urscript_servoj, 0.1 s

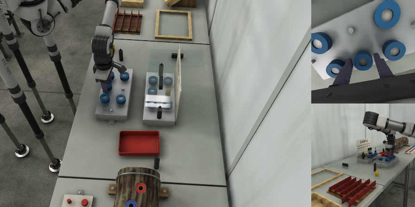R joints -61 106 96 140 84 74 -87, 546 -44 65, 0 0 -100, 17 -99 0, 50. Torso joints 629. Base. Camera 988 -749 968, -18 60 -78, 94 34 4
servoj([-1.0648, 1.8516, 1.6773, 2.4522, 1.4685, 1.2920, -1.5235])
rq_move(140)
set_torso([0.629])
set_base([0.000, 0.000, 0.0000])

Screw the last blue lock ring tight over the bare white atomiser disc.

servoj([-1.0664, 1.8521, 1.6771, 2.4549, 1.4721, 1.2901, -1.5269])
rq_move(174)
set_base([0.000, 0.000, -0.0001])
